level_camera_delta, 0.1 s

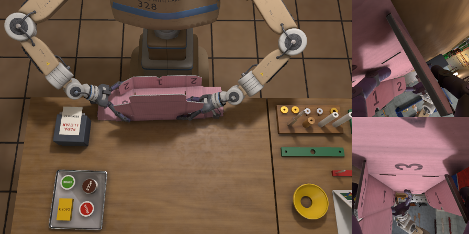R -188 1271 477, 80 60 1, -2 0 100, 126, tips 0 -82 141, 0 81 141. L 27 1271 436, -87 49 -10, -16 -46 -88, 59, tips 0 39 146, 0 -37 147. Base. Camera 2103, 0 95 31, 100 0 0

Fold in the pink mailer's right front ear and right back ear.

R512501500500504500500t500502501i500498501 L503514499495499498518t500498500i500481501 B500500500
